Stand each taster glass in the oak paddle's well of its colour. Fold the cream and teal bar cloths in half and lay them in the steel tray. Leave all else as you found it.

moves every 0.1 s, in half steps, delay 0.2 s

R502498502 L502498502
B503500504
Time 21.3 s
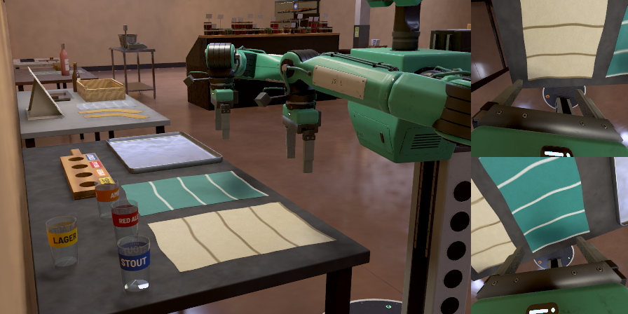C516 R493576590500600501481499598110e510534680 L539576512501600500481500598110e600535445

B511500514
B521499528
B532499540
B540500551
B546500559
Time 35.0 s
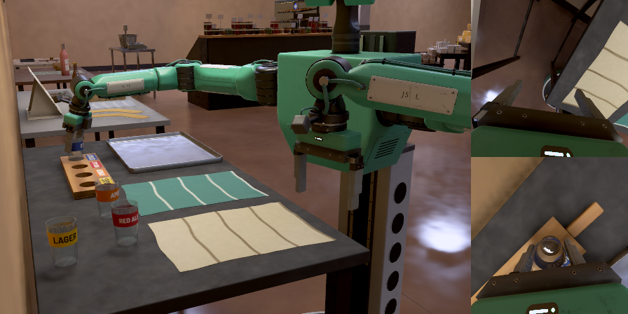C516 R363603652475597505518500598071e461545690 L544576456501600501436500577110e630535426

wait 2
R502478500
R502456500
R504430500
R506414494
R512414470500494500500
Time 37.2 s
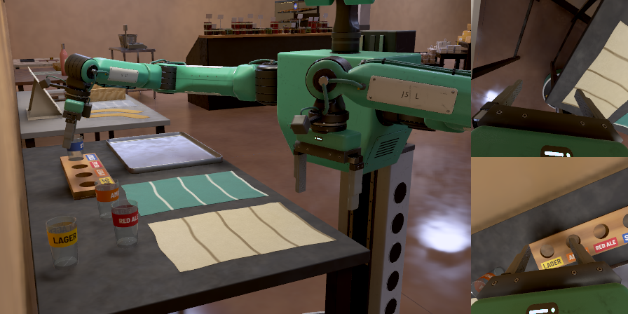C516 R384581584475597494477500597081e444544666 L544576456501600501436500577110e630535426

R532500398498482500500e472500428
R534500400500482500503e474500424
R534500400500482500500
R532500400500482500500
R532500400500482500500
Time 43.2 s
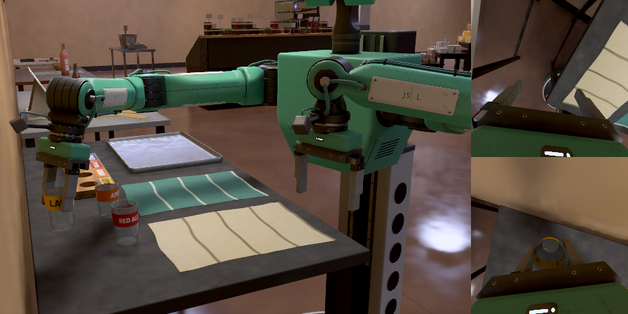C516 R414583473484597480422500562057e443543574 L545576456501600501436500577110e630535426

R484470596500516500500
R482486604500516498500
R482496606500516498500
R482500606500516500500
R482500608500516500500
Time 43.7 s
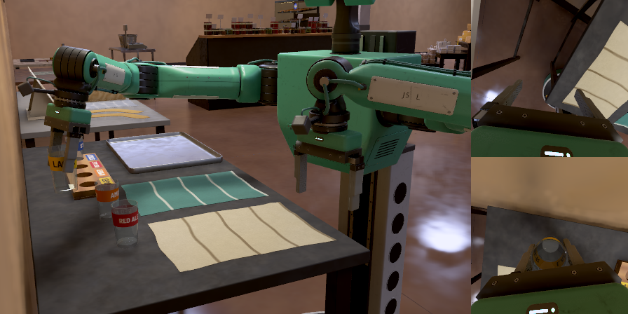C516 R410572496481596482430500572057e436537594 L544576456501600501436500577110e630535426

R482500606500516498500
R482500606502516498500
R482500604502516500500
R482498604500516500500
R484498604500516500500
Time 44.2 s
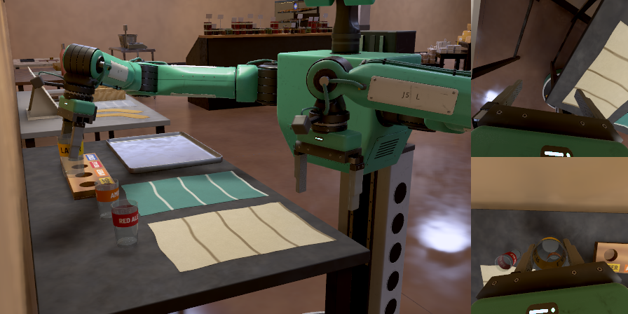C516 R404572525479597485442500582057e432539621 L544576456501600501436500577110e631535426

R484498604500516500500
R482498604500516500500
R482498604502516500500
R484500604502516500500
R486506602500516500500
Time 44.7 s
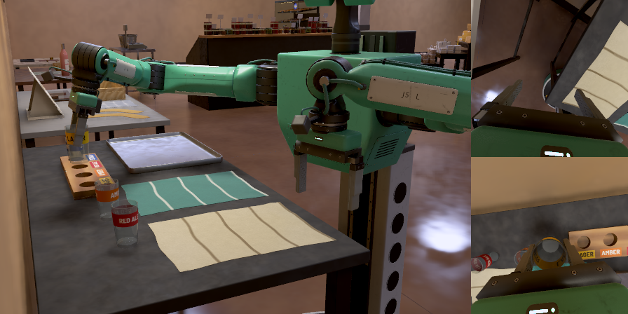C516 R399572554476596488456500590057e436541646 L544576456501600501436500577110e630535426

R486516598500516500500
R488536580500516500500
R490552560500514500500
R494546538500510500500
R498530520500506500500
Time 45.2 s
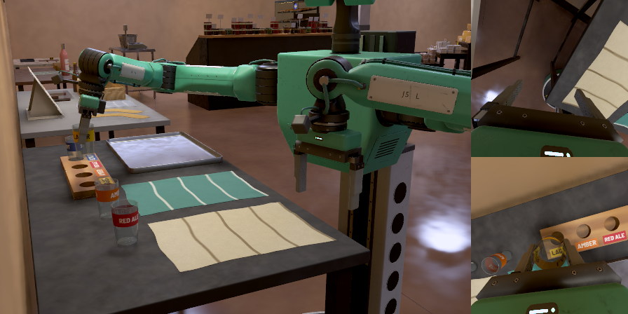C516 R395579579475596492470500595057e444543667 L544576456501600501436500577110e630535426

R502514508
hold
hold
R502496500
hold
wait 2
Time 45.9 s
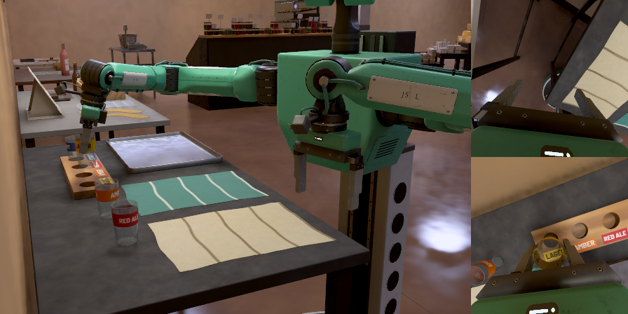C516 R394585584475596493473500596057e446545671 L544576456501600501436500577110e630535426

R504496498
hold
hold
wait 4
R500518500
R500540500
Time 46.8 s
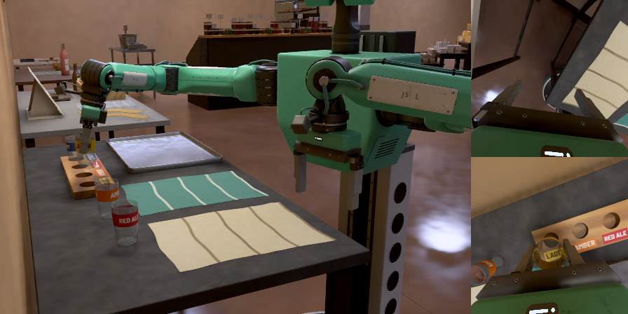C516 R394585583475596493473500596057e446545671 L544576456501600501436500577110e630535426

R500548500
R500546502
R502538502e498504496
R504530500e498502496
R502524500500500500500e496506492
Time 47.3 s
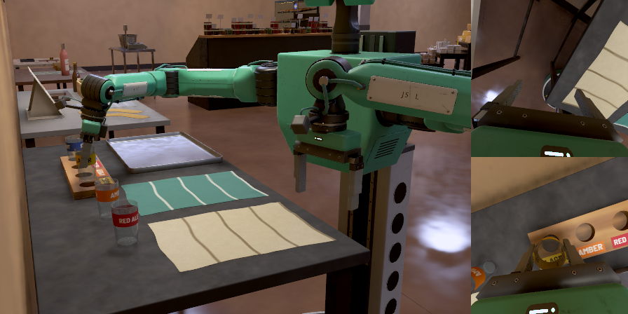C516 R394597583475597493473500596057e447547671 L544576456501600501436500577110e630535426

R502524500e496502494
R502514500e498504496
Re498504496
hold
hold
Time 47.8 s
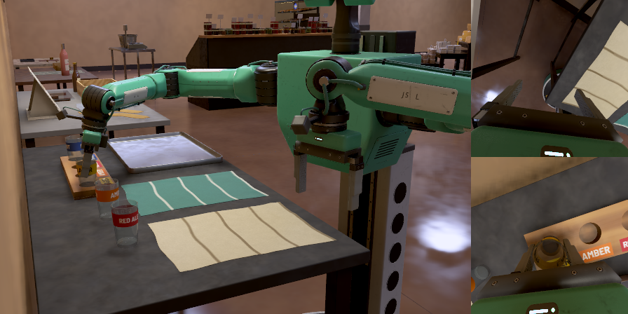C516 R394603583475597493473500596057e447548671 L544576456501600501436500577110e630535426

R502500502500500500521
hold
hold
R502496500
hold
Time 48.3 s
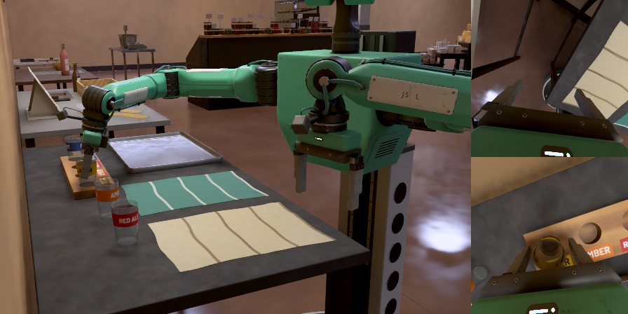C516 R394603583475597493473500596078e447548671 L544576456501600501436500577110e630535426

hold
hold
R502478500
R502454500
R504428500
R508412494
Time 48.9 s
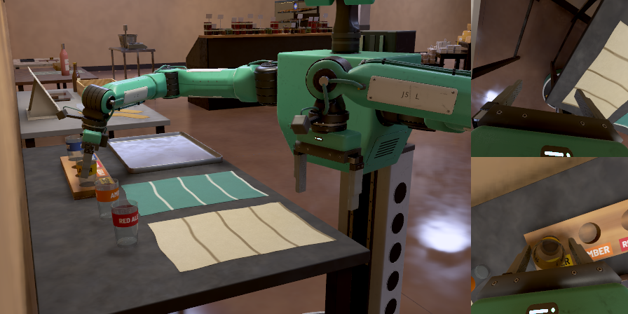C516 R394601583475597493473500596078e447548671 L544576456501600501436500577110e630535426

R522420470500494500500
R538442442500486498503
R550474420500480500500
R556502408500478500504e470496440
R558512408500480500500
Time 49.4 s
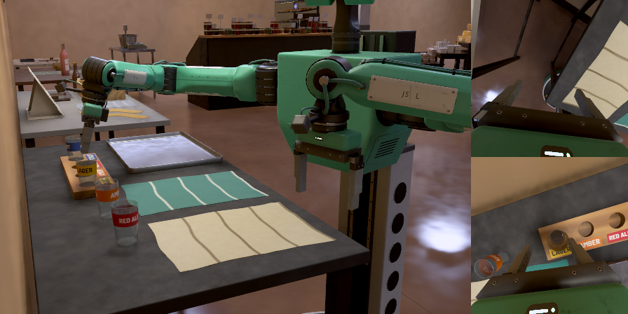C516 R398582576476597492468500595079e444544667 L544576456501600501436500577110e630535426

R560512408500478500500
R560514408500478500500
R558512410500478500503
R550510426500482500500
R538508442500486500500
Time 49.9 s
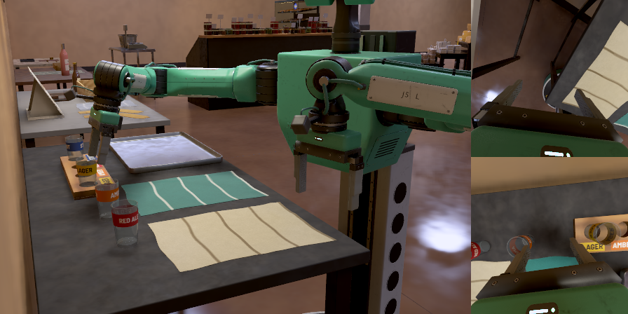C516 R414585550478597487449500586083e437545649 L544576456501600501436500577110e630535426

R524504464500492500500
R514502482498496498500
hold
R502498500500498500500
hold
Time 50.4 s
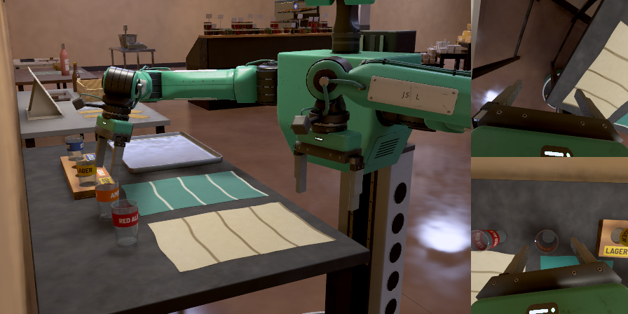C516 R422587536480597485440500580086e434546637 L544576456501600501436500577110e630535426

hold
hold
hold
R502498504
R500500504
R500500504e500494500 Le496500500
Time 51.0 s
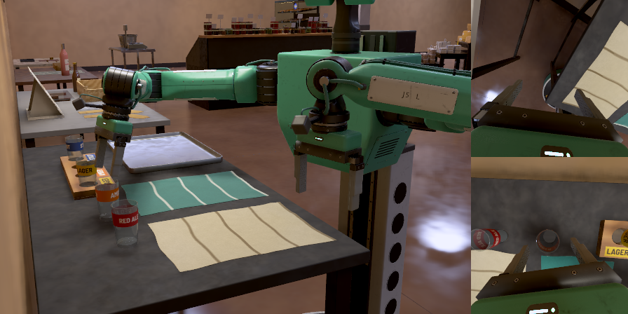C516 R423587536480597485439500579086e434546636 L544576456501600501436500577110e630535426

hold
hold
hold
R502512496
R502530492
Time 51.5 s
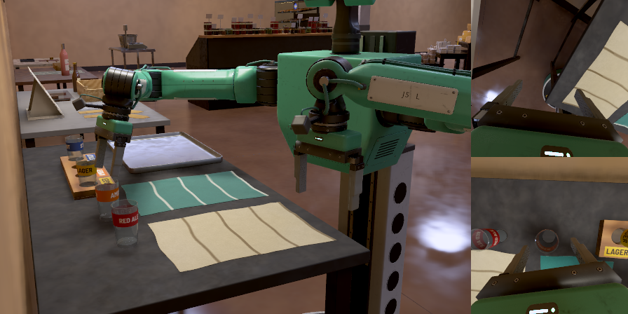C516 R422587536480597485439500579086e434545637 L544576456501600501436500577110e630535426

R500544492
R496552492
R494548494
R496536496
R498526498
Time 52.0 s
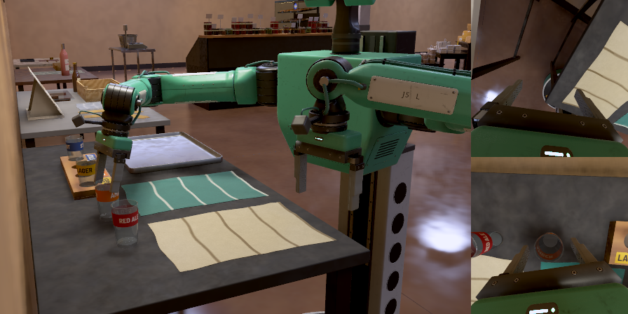C516 R422598534480597485439500579086e434549635 L544576456501600501436500577110e630535426

R498520500
R498512500
hold
R502498502
R502498502500500500467
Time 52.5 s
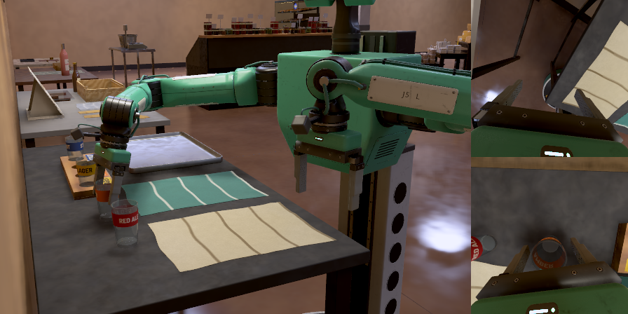C516 R421604533480597485439500579086e434552634 L544576456501600501436500577110e630535426

hold
hold
hold
hold
hold
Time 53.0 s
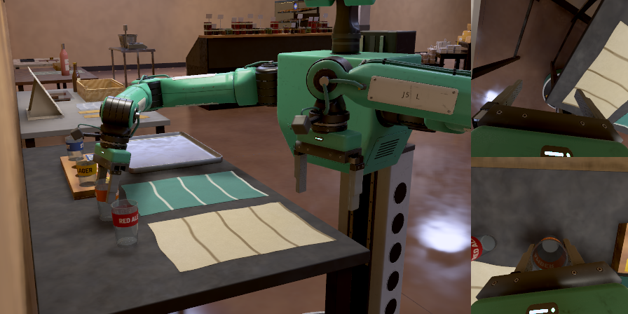C516 R421604533480597485439500579057e434552634 L544576456501600501436500577110e630535426

R502480502498500500493
R502458502498500500504
R502432502
R500412504
R496400512
R488402528502502500500
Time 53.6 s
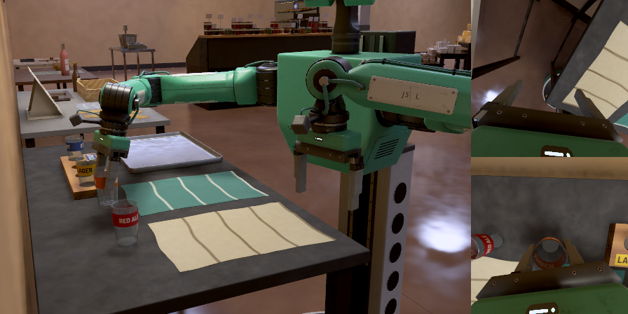C516 R421593533480597484439501579057e434549635 L544576456501600501436500577110e630535426

R474420554500510500500
R462446576500518500500
R456472590500520500500e516488566
R452488594500520502500e520494570
R454496596500520500500e522504568
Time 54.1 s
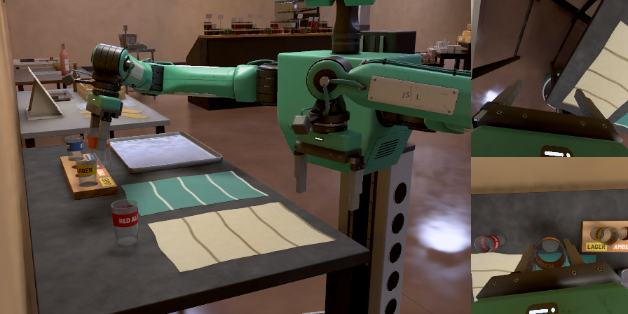C516 R414573547479597486447500585057e435541642 L544576456501600501436500577110e630535426

R454500596500520500500e524506564
R452498596500520500500e526502562
R452498596500518500500e528502560
R454498596502518500500
R454498596502520502500
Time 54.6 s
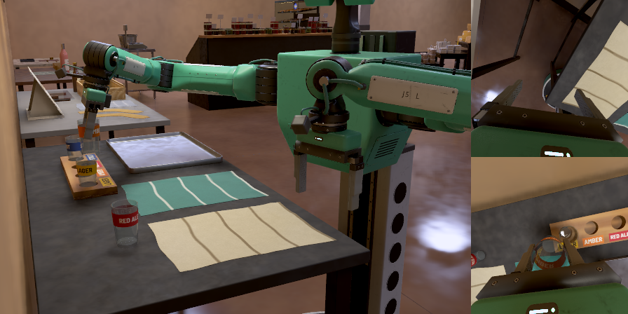C516 R400572573477597490464501593057e442541662 L544576456501600501436500577110e630534426

R454504594500520502500
R456514590500520500500
R464536576500520500500
R474552558500518500500
R484546536500512502500
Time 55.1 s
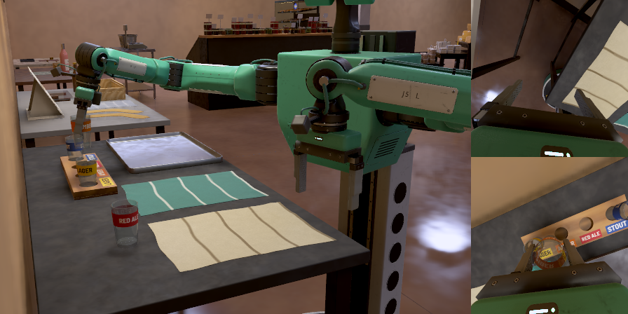C516 R387575599475597495482501598057e450542676 L544576456501600501436500577110e630534426

R494530518500508502500
R500514508
hold
hold
hold
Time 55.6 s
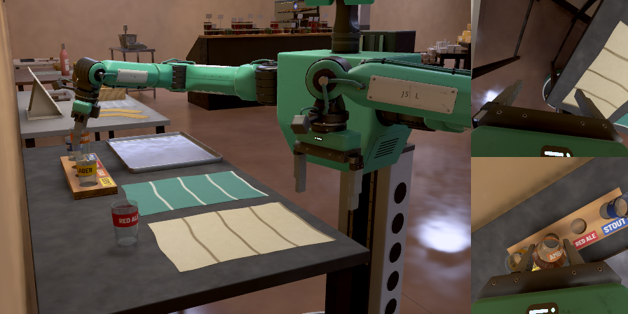C516 R383585606474597497491500600057e453544681 L544576456501600501436500577110e630534426

hold
hold
R504496498
hold
R504496498
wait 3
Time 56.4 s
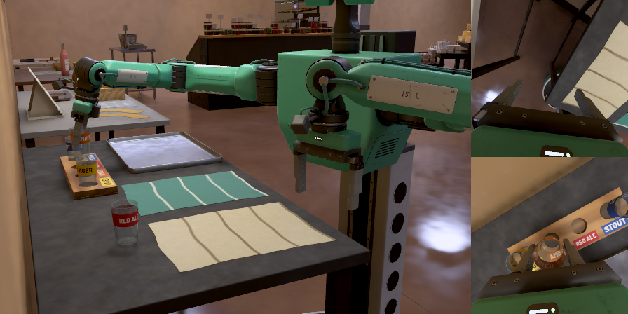C516 R384585606474597497491500600057e453544681 L544576456501600501436500577110e630534426

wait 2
R502518502
R502538504
R502548504
R502546502
R504540502
R504530500
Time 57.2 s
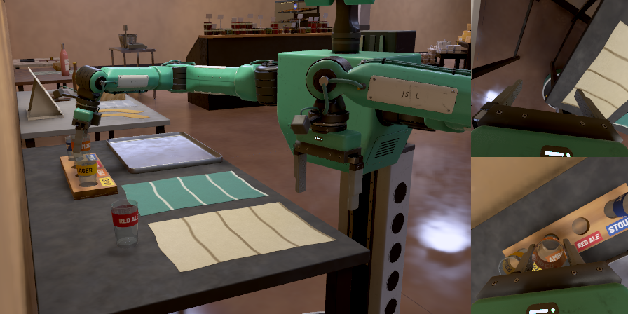C516 R383592606474597497491500600057e454545682 L544576456501600501436500577110e630534426

R502526500
R502522500
R502512500
hold
hold
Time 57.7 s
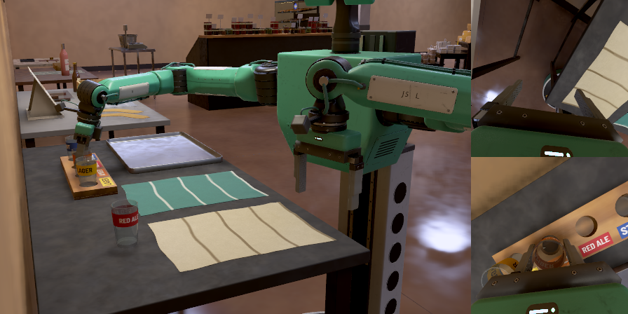C516 R383602606474597497491500600057e454547682 L544576456501600501436500577110e630534426

R504500500500500500521
hold
hold
hold
hold
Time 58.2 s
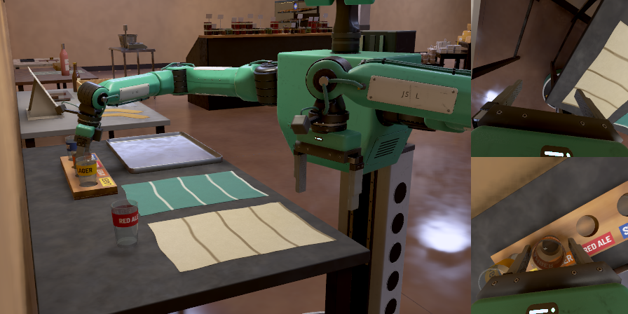C516 R384603606474597497490500600078e454547682 L544576456501600501436500577110e630534426

hold
R500478500
R500456500
R504432500
R506416496
R516416474500494500500e486484482 Le498500500
R530430448500488500500
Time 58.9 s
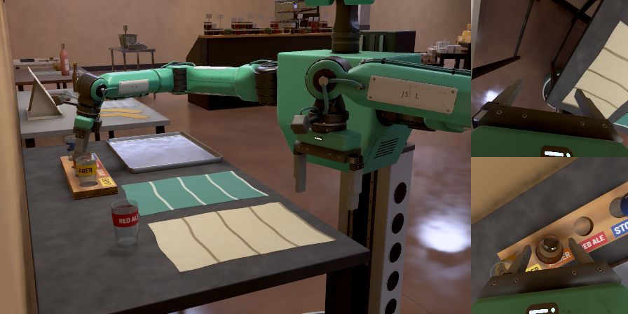C516 R383594606474597497490500600078e454546682 L544576456501600501436500577110e630534426

R542460428502484500500
R550490414502480500503
R552500408500478500500
R554502408498480500500
R554504410500480500500
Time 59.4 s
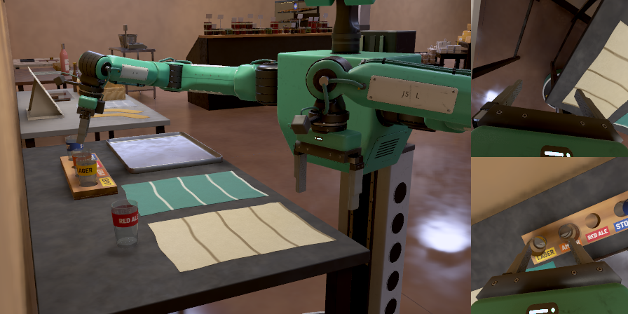C516 R392580591475597495478500598079e449543675 L544576456501600501436500577110e630534426

R554504410500480500500e468498442
R554502408500480500500e468496438
R554502408500478500500e470500434
R554502410498478498500e472502430
R552502410498480498503e474502426
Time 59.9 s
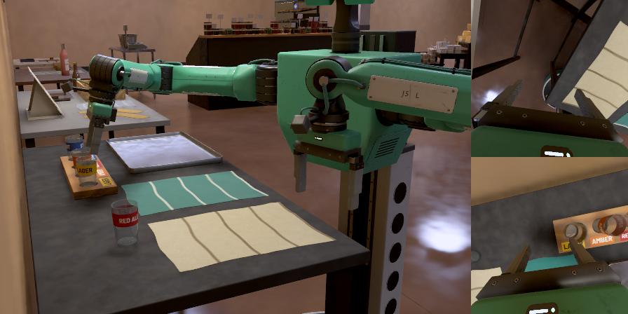C516 R406581565476597490460499592081e441543660 L544576456501600501436500577110e630534426

R552502410500480500500e476502420
R554502410500478502500e480502418
R554502410500478500500e482502416
R552502410498480500500e488500414
R552502410498480500500
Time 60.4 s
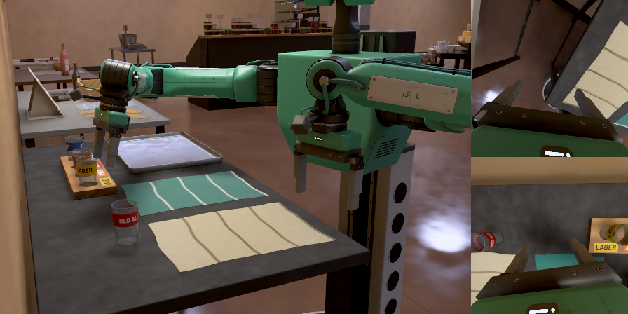C516 R421583539479597486442499581084e434544639 L544576456501600501436500577110e630534426

R554502410500480500500
R554504410500480500500
R550502414498480500500
R542502430498482500500
R532502448500486500503
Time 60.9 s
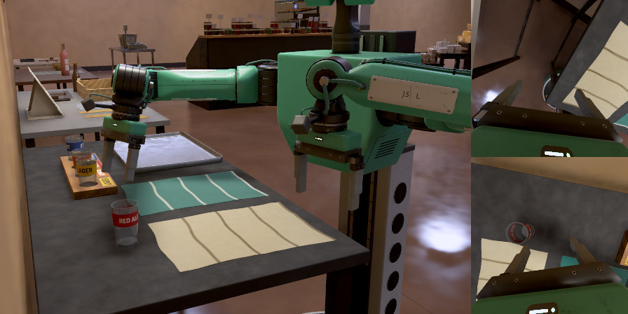C516 R435584514482597482427499568084e432544615 L544576456501600501436500577110e630534426

R522500468500492500500
R512498484498496500500
R506498492
R506498492500498500500
hold
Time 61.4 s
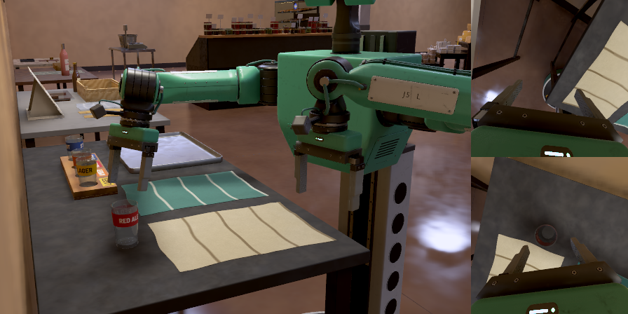C516 R443584500485597480420500560087e434544602 L544576456501600501436500577110e631534426

hold
hold
hold
hold
hold
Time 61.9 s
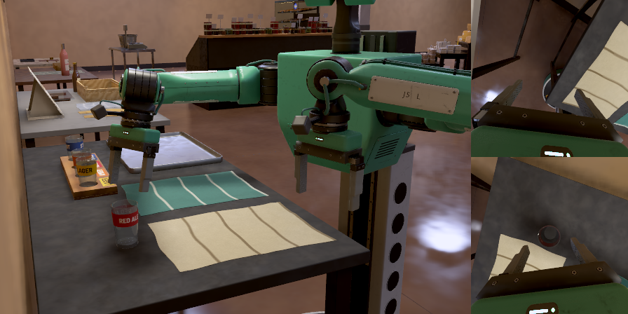C516 R444584499485597480419500559087e434544600 L544576456501600501436500577110e631534426

R500500504
R498500506
hold
hold
hold
R498514496
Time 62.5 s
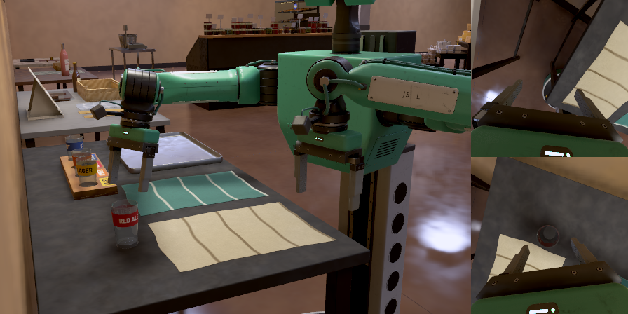C516 R443585499485597480419500559087e434544601 L544576456501600501436500577110e631534426

R494532490
R490550488
R490560488
R492554490
R496544494
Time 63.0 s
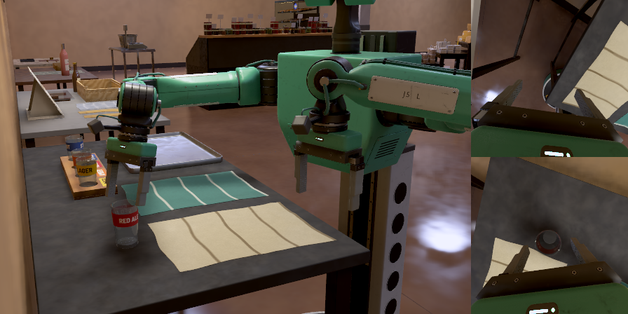C516 R442593497485597480419500559087e434547599 L544576456501600501436500577110e631534426

R498532496
R498522498
R500512502
R500502502
hold
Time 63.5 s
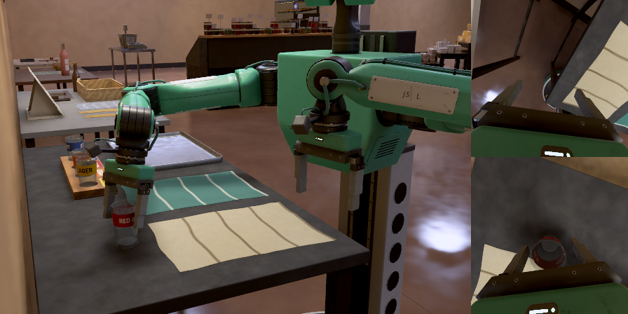C516 R440604495485597480419500559087e435553598 L544576456501600501436500577110e631534426

R500498502498500500466
hold
hold
hold
hold
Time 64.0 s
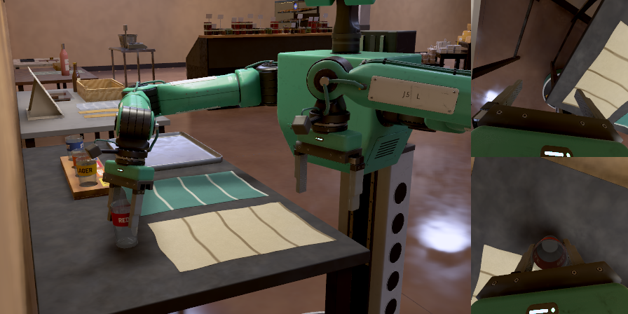C516 R440604495485597479419500559056e435553598 L544576456501600501436500577110e631534426

R502498502500500500496
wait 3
R500480504500500500504
R500460504
R502434502
R502412504
R496402514
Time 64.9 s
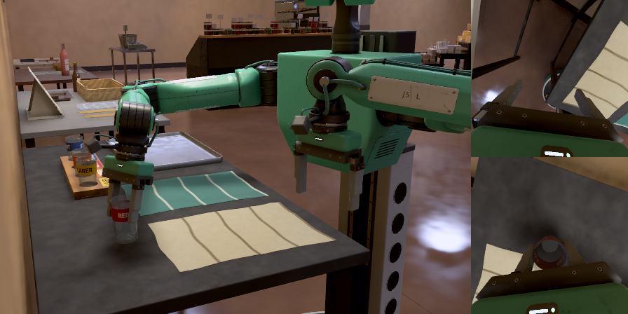C516 R440600495485597480419500559056e435551598 L544576456501600501436500577110e631534426

R486404528
R474422552500508500500
R464444574500518500500
R458468588500520500500
R454488594500520500500
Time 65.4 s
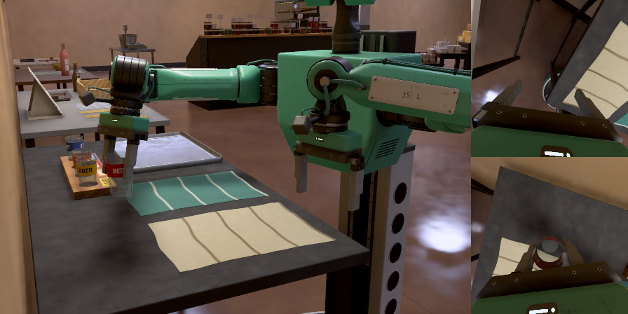C516 R437576501484597480421500561056e434540603 L545576456501600501436500577110e631534426

R452496596500520500500
R454498596500518500500
R454498596500518500500
R454498596500520500500
R454500596500520500500e514496580
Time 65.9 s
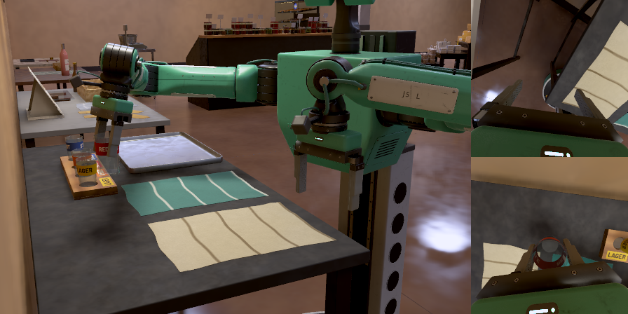C516 R424572526480597483434500575056e433540626 L544576456501600501436500577110e631534426

R456500594502518500500e516496574
R454496594502518500500
R454496594500520500500
R456498596500520500500
R456498596500518500500
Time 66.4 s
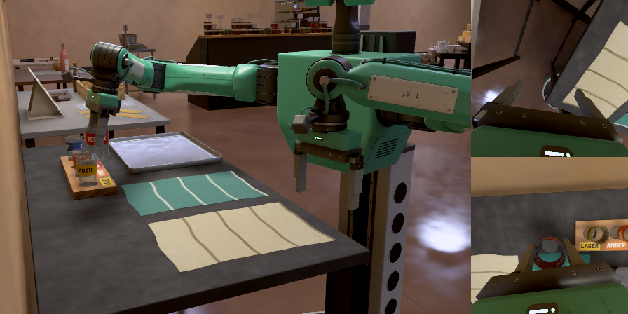C516 R411572552478597487449500586056e437540649 L544576456501600501436500577110e631534426

R454498594500518500500
R454498594500520500500
R456496594500520500500
R456496594500518502500
R456496596502518502500
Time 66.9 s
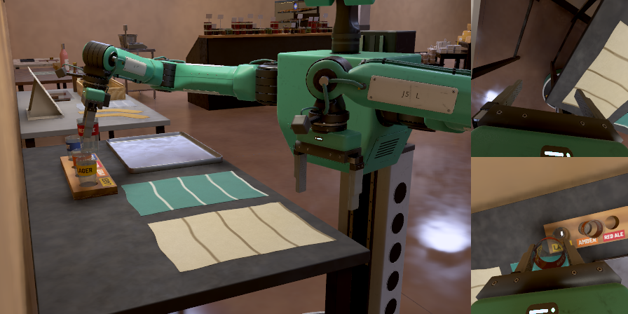C516 R398573579476597491465500594056e444542668 L544576456501600501436500577110e631534426

R456498594502520500500
R456498594500520500500
R456498594500518500500
R456504594500518500500
R460516588500520502500
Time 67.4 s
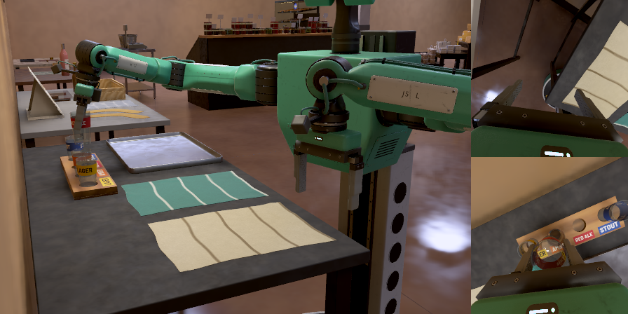C516 R385573605475597496483500599056e452543680 L544576456501600501436500577110e630534426

R466536574500520502500
R476550556500518500500
R486544534502512500500
R494530518502508502500
R500514506
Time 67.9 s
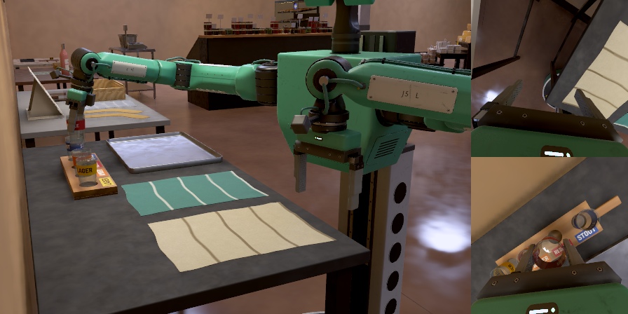C516 R374581627475597500501501600056e458544687 L544576456501600501436500577110e630534426

hold
hold
hold
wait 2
R504494496
hold
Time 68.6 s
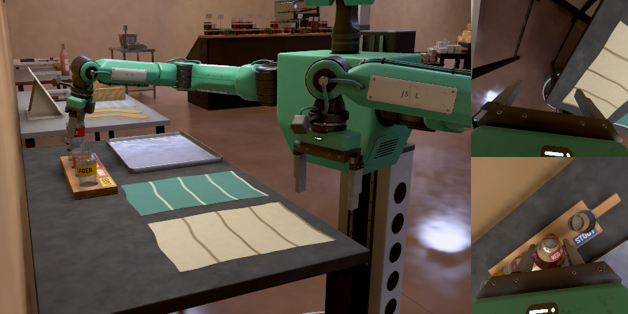C516 R373585629474597501505500600056e459544687 L544576456501600501436500577110e630534426

hold
R504496500
hold
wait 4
R504518502
R504540504
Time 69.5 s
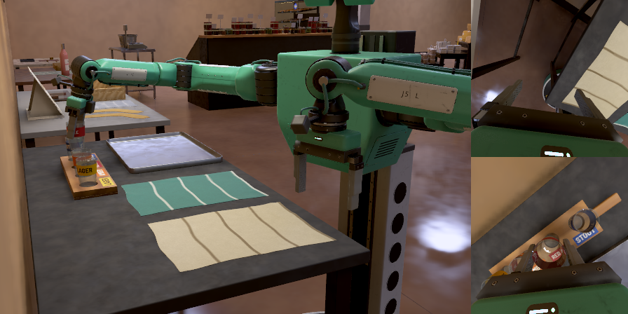C516 R373585629474597501505500600056e458544687 L544576456501600501436500577110e630534426

R504548506
R502546504
R502540500
R502530498
R504526500
